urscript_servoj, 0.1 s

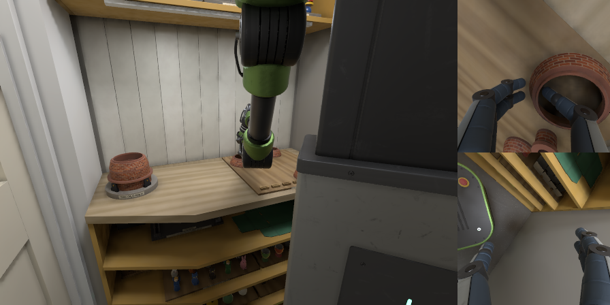R joints -25 -26 122 11 -105 27, 310 -108 738, 45 8 -89, 89 -4 45, 126, tips 0 -75 146, 12 74 147, -12 74 147. L joints 19 26 86 -21 -98 -126, 583 405 861, -5 -27 -96, 19 94 -28, 26, tips 0 22 145, 12 -21 147, -12 -21 146. Torso joints 585. Base. Camera -397 110 1239, 87 37 -32, 39 -92 0
servoj([-0.4427, -0.4584, 2.1225, 0.1880, -1.8325, 0.4629]) # right
rq_move(0) # right
set_thumb([0.000, -0.075, 0.146]) # right
set_index([0.012, 0.074, 0.147]) # right
set_middle([-0.012, 0.074, 0.147]) # right
servoj([0.3403, 0.4525, 1.4925, -0.3606, -1.7091, -2.2030]) # left
rq_move(203) # left
set_thumb([0.000, 0.022, 0.145]) # left
set_index([0.012, -0.021, 0.147]) # left
set_middle([-0.012, -0.021, 0.146]) # left
set_torso([0.585])
set_base([0.000, 0.000, 0.0000])

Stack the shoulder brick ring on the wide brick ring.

servoj([0.3384, 0.4484, 1.4922, -0.3606, -1.7053, -2.1986]) # left
rq_move(202) # left
set_middle([-0.012, -0.020, 0.146]) # left
